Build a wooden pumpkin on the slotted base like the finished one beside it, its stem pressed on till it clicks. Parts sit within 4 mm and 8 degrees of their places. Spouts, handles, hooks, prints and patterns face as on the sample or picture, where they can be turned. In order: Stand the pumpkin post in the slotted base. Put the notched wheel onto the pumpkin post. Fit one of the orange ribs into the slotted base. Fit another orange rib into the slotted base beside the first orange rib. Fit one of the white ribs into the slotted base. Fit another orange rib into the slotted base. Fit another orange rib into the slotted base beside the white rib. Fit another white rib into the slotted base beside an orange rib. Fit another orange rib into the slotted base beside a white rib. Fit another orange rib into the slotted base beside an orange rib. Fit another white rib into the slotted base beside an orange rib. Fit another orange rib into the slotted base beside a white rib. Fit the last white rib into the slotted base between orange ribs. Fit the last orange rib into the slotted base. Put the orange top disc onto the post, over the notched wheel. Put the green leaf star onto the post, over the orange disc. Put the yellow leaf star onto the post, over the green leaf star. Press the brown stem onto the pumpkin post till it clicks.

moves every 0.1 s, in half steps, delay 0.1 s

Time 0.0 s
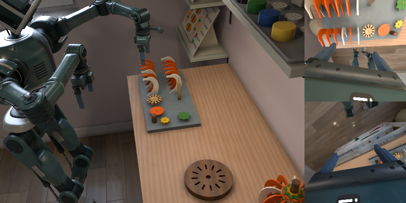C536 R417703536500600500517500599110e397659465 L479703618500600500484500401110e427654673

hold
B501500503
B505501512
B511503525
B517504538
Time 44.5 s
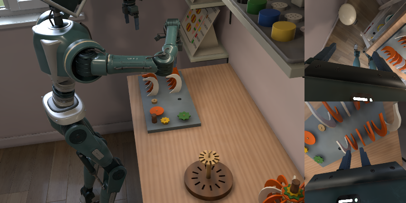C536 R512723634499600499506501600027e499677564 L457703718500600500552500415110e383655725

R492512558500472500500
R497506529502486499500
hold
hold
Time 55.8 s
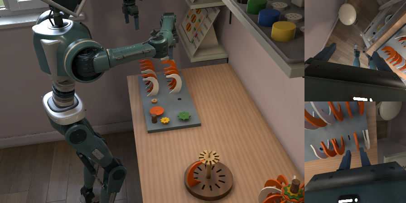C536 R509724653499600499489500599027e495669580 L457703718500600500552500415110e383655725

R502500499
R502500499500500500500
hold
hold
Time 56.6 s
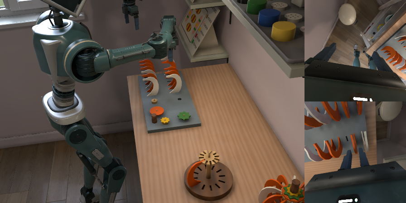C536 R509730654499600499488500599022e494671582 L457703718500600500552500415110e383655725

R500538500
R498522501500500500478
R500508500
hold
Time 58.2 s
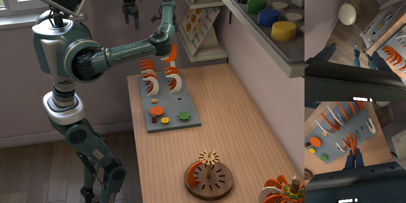C536 R509701636501600500528500596005e498659566 L457703718500600500552499415110e383655725

R500480380499556503500
R501490377500558500500
R501498377500560500500e480500384
R501504377498562501500
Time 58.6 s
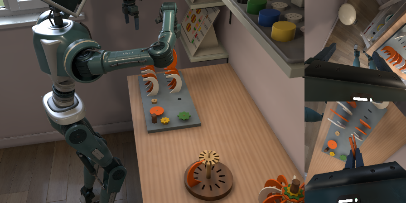C536 R510697607501600500569499573005e497658535 L457703718501600500552499415110e383655725

R500508378499562503500
R500514380499562503500
R502516379500564500500
R502518379498564501500
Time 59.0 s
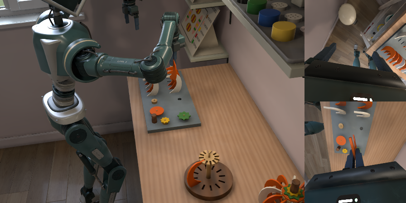C536 R510698585500600500592500540005e491660518 L457703718500600500552499415110e383655725

R500520380498564501500
R500522383498564501500
R501522385500564500500
R502524384500564500500
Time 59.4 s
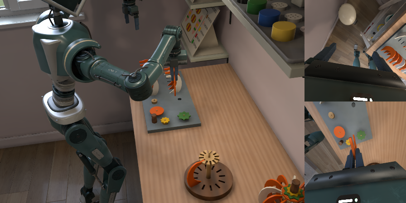C536 R510703560500600500600500493005e477665498 L457703718500600500552499415110e383655725

R501528382500564500500
R501530382498562501500
R500530383498562501500e422514459
R500530383500560500500e427516468
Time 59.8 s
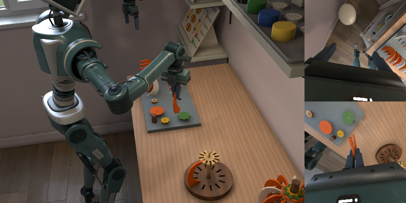C536 R510709535499600500586501449005e460669485 L457703717501600500552499415110e383655725

R501532382500560500500e430518474
R501534382500558500500
R500536383498554501500
R499538381498552501500
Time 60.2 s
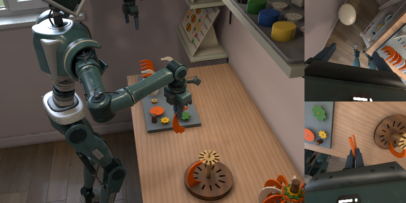C536 R511716510499600501556501417005e445672479 L457703717501600500552499415110e383654725

R500538383497552499500e467506493
R499538381497548499500e475508495
R501538385499544498500e485504497
R501538389500540500500e493502499
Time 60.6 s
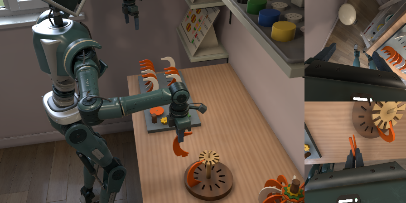C536 R511725483499600501519501402005e437673477 L457703717501600500552499415110e383654725

R499532412498530501500
R502520443497518499500
R501510472
R501502493500502500500
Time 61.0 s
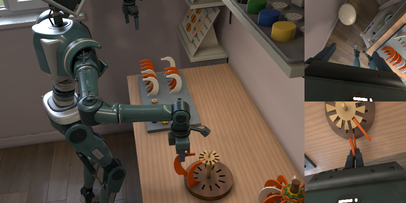C536 R511730469499600500503500400005e437673477 L457703717501600500552500415110e383654725

R500500500
hold
R503500501
R517500502
R531500504
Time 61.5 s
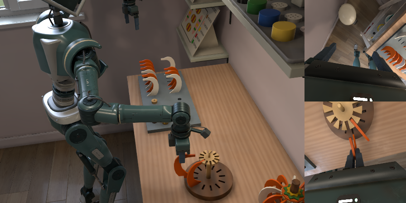C536 R511730469499600500503500400005e437673477 L457703718500600500552500415110e383654725

R534504505
R528506501
R516506501
R507508501
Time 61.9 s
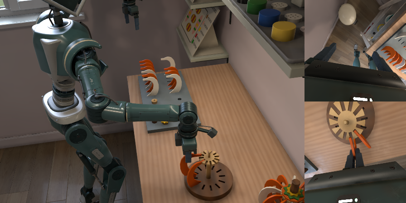C536 R517730469499600500503500400005e444672479 L457703718500600500552500415110e383654725

R503512501499500498500
R500514500
R500512500
R500512500
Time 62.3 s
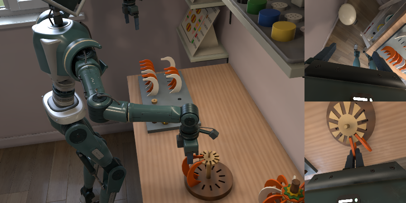C536 R518733469500600500503500400005e444672479 L457703718500600500552500415110e383654725

R500510500
R500508500
R500504500
hold
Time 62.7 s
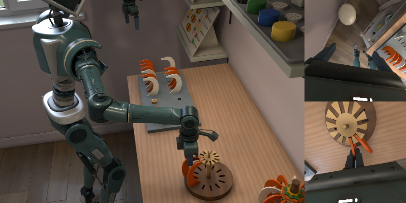C536 R518735469500600500503500400005e445672479 L457703718500600500552500415110e383654725

hold
R500500500500500500515
hold
hold
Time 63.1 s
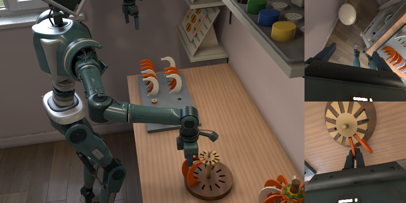C536 R518735469500600500503500400017e445672479 L457703718500600500552500415110e383654725

hold
R500488500
R500470500
R499440503500498500507e497506499
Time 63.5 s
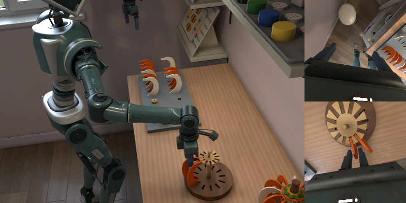C536 R518733469500600500503500400020e444672479 L457703717500600500552500415110e383654725

R500408509501492502500
R500400534501482502500
R497418572500470500500
R495444602500460500500
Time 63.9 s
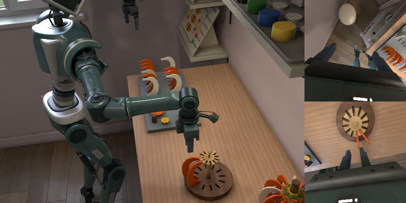C536 R518716474500600500512500401027e444671479 L457703717500600500552500415110e383654725

R494464618500454500500
R496478622500450500500e519500506
R495486624501448502500e528506510
R495492624501446502500
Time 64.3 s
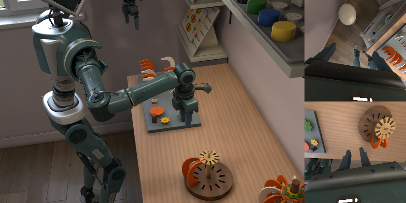C536 R516708498500600499545499411027e446671479 L457703718500600500552500415110e383655725

R495494624503444501500
R494498623503442501500
R496500622500440500500
R496502622500438500500
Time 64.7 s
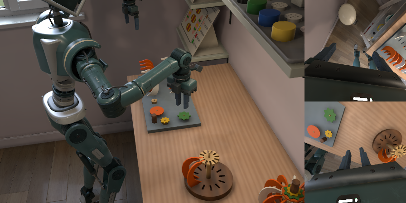C536 R515707527500600499581500441027e457669484 L457703718500600500552500415110e383654725

R495504620502436499500
R494504618502436499500
R495506620500436500500
R495506620501436502500
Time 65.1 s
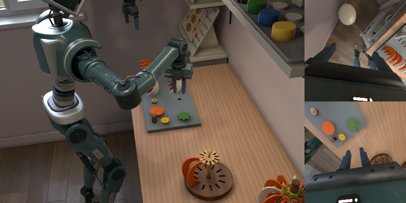C536 R514708549500600500598500478027e467667490 L457703717500600500552500415110e383654725

R495508620501434502500
R494510618502434499500e566484574
R494510618502436499500e562484580
R494508618500436500500e560490588
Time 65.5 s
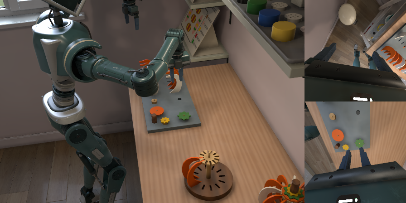C536 R512710575500600500596500527027e482665504 L457703717500600500552500415110e383654725

R494510618500436500500
R494512618502438499500
R494514618502438499500
R495516620500440500500
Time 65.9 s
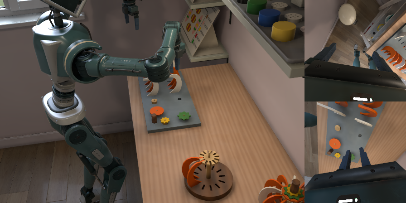C536 R511712600500600500574500567027e494664524 L457703717500600500552500415110e383655725

R495516620500440500500
R495516620502442499500
R495518620502444499500
R495518620502448499500
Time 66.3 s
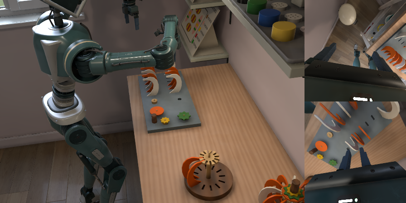C536 R510716628499600500534501594027e500665555 L457703717500600500552500415110e383655725

R493522621500450500500
R494524618500452500500
R496526617502456499500
R497526598501466497500
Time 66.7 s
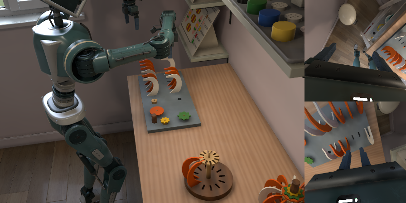C536 R508720651499600499503501600027e497667574 L457703718500600500552500415110e383655725

R498526569501476497500
R500518538502486499500
R503508514
hold
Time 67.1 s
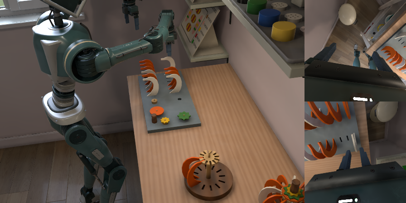C536 R507725664499600500487500599027e490670591 L457703718500600500552500415110e383655725

hold
hold
R502520499
R502542499500502500495
